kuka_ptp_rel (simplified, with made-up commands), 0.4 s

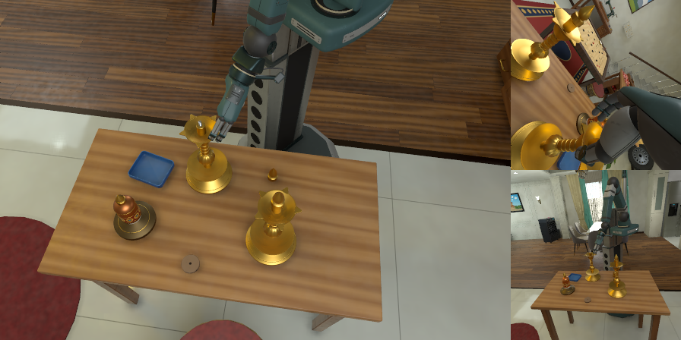R joints 84 25 138 -27 -31, 101 -450 273, -29 -21 -94, 50 -87 4, 59, tips 15 10 124, 22 84 125, 4 83 126. Torso joints 763. Base. Camera 565 -776 1033, -35 35 -87, 67 74 2

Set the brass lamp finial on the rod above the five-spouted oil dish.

PTP_REL {A1 -7.29, A2 8.16, A3 3.84, A4 -9.34, A5 3.41}
GRIP(58.5)
